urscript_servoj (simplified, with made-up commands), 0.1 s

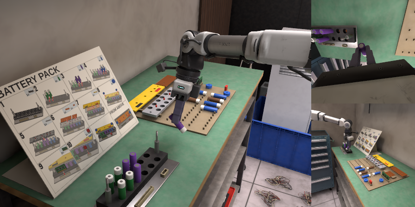R joints -69 109 97 108 89 81 -44, 730 173 113, 13 23 -96, 8 -97 -22, 17. Torso joints 621. Base. Camera 503 918 557, 33 -83 -45, -93 -37 0
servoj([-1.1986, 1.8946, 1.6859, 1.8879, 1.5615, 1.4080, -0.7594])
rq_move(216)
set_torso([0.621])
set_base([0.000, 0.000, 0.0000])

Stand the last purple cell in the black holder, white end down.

servoj([-1.3650, 1.8668, 1.6416, 1.9935, 1.7721, 1.2903, -0.8634])
rq_move(234)
set_base([0.000, 0.000, -0.0001])
